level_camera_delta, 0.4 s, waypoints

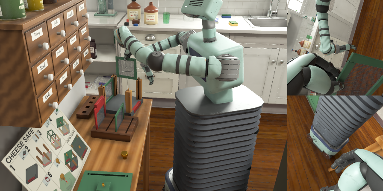R 41 842 1879, 3 94 34, 34 31 -89, 43, tips 13 12 105, 18 67 105, 4 67 106. L -101 566 1577, -27 95 17, -45 3 -89, 1, tips 13 -32 104, 20 -44 105, 4 -47 106. Base. Camera 1583, 0 45 89, 100 0 0

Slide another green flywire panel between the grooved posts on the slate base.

R500500500500500500501t500499500 L500495500500500500499t502483493i497511495m500507497 B500500500
